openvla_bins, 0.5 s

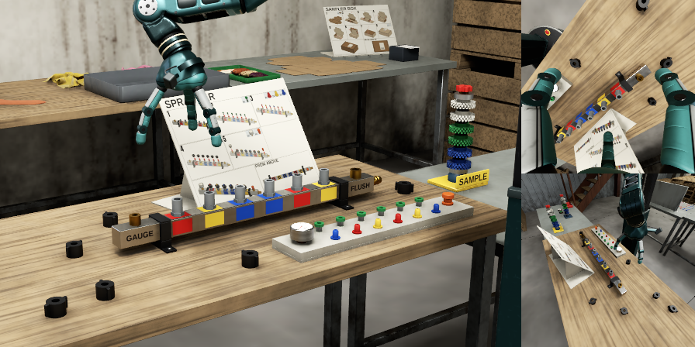R -151 -78 1618, 0 96 28, -79 -17 59, 148, tips 0 -84 153, 73 42 153, -73 42 153. Base. Camera 647, 0 -96 -28

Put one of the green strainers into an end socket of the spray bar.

131 130 128 129 131 130 255 128 128 128 128 128 128 128 128 128 128 128 128
